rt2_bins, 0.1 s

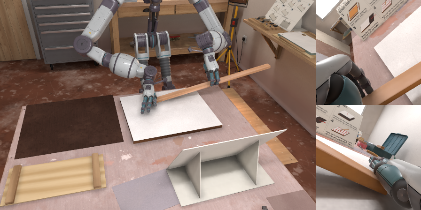R 627 -213 726, 45 -10 -89, 79 -43 44, 32, tips 64 131 91, 37 177 119, 6 189 125. L 606 174 867, 4 16 -99, -100 0 -4, 28, tips 20 -32 153, 30 -80 154, 6 -81 154. Base. Camera 1863 -551 1678, -78 24 -57, 28 96 2

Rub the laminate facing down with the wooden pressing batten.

0 128 147 128 128 128 128 182 129 127 128 128 128 128 128 128 128 128 146 128 128 128 128 227 128 128 128 128 128 128 128 128 128 128 128 128
